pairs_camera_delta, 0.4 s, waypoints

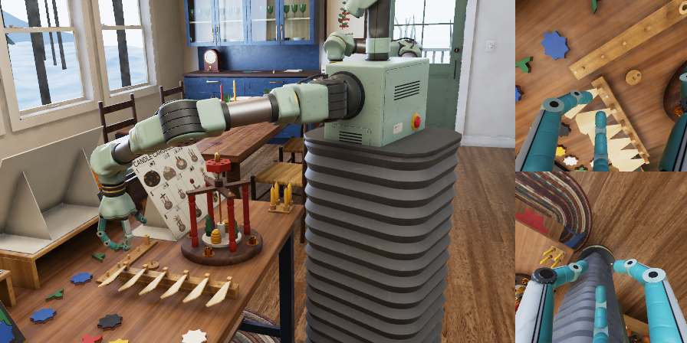R 302 -250 1822, 3 95 30, 96 6 -29, 44, tips 0 -30 146, 26 15 147, -26 15 147. L -371 197 1281, 4 94 34, 32 -33 89, 89, tips 0 112 127, 20 -12 146, -19 -12 146. Base. Camera 672, -3 -95 -30

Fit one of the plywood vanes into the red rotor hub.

R: position x=+0 y=+0 z=+0 grip=+1 thumb thumb_x=+0 thumb_y=-1 thumb_z=+0 index index_x=+0 index_y=+0 index_z=-1 middle middle_x=+0 middle_y=+0 middle_z=+0 | L: position x=+2 y=+28 z=+10 rotation rx=+0.2 ry=-0.1 rz=+0.3 grip=+1 thumb thumb_x=+0 thumb_y=+4 thumb_z=-4 index index_x=+0 index_y=+0 index_z=+0 middle middle_x=+0 middle_y=+0 middle_z=+0 | base forward=+0 left=+0 turn_left=+0.0
